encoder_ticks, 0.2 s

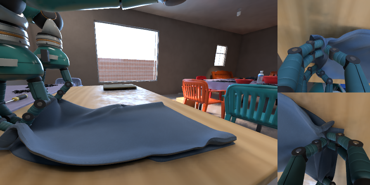R joints 132 4 -83 71 101 -83 -12, 385 223 49, 0 0 -100, -26 97 0, 0, tips 0 -1 144, 12 14 146, -12 14 145. L joints 130 76 -102 102 -68 80 -25, 501 246 74, -13 -1 -99, 30 -95 -3, 0, tips 0 8 144, 12 -9 146, -12 -7 145. Torso joints 353. Base. Head -3 11. Camera 184 -5 149, 98 -5 -20, -5 -100 0
3547,2096,1102,2852,3193,1109,1915,0,0,-1,144,12,14,146,-12,14,145,3529,2916,888,3205,1270,2959,1763,0,0,8,144,12,-9,146,-12,-7,145,353,0,0,2048,2015,2179

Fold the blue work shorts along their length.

3545,2076,1095,2822,3188,1108,1916,0,0,19,131,12,-4,138,-12,-3,138,3521,2910,893,3181,1294,2972,1742,0,0,-13,132,12,9,137,-12,9,137,354,0,0,2048,2015,2179
